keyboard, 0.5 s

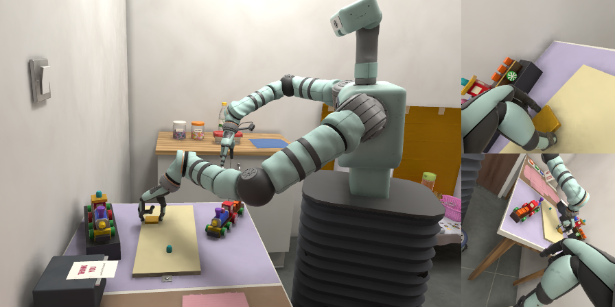R 7 404 1333, 1 100 2, -37 2 -93, 61, tips 13 -11 103, 13 89 104, 6 36 62. L -214 492 980, 0 100 0, 99 0 16, 25, tips 13 -14 104, 13 -67 105, 5 -37 62. Base. Camera 517, 1 27 96, 100 -5 0

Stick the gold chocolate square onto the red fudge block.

R> x1 L> a5 r2 s1 x17 thumb 0 -3 -1 index 1 3 -1 middle 0 0 -4
